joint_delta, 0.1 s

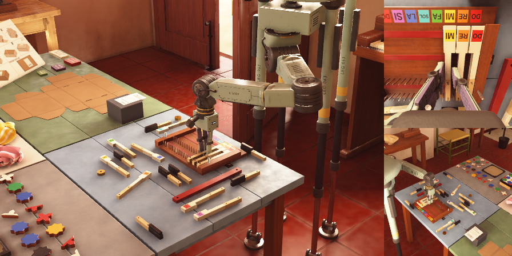R joints -41 91 96 133 93 85 -72, 540 -149 37, 0 0 -100, 35 94 0, 17. Torso joints 594. Base. Camera 2043 744 999, -76 -48 -45, -52 85 -3

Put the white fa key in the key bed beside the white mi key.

R500504493501492503500510 B500500500
